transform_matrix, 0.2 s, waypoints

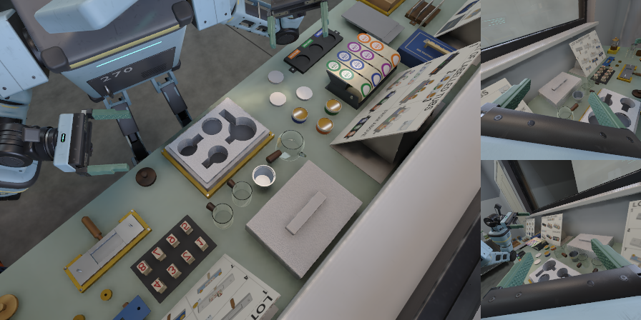R 414 -101 293, 41 91 -7, 90 -41 -10, 110. L 385 352 340, 84 -46 -29, -55 -75 -37, 110. Base. Camera 793 -46 818, -37 23 -90, 50 86 1
right matrix: 0.121 0.905 0.409 0.414 0.020 -0.414 0.910 -0.101 0.992 -0.102 -0.069 0.293; gripper: 0.110
left matrix: 0.046 -0.545 0.837 0.385 -0.471 -0.751 -0.463 0.352 0.881 -0.373 -0.291 0.340; gripper: 0.110
base: 0.000 0.000 0.000

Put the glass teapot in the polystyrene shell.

right matrix: 0.122 0.905 0.408 0.414 0.021 -0.414 0.910 -0.100 0.992 -0.102 -0.070 0.293
left matrix: 0.046 -0.545 0.837 0.385 -0.470 -0.751 -0.464 0.353 0.881 -0.372 -0.291 0.340
base: -0.026 0.069 -0.093
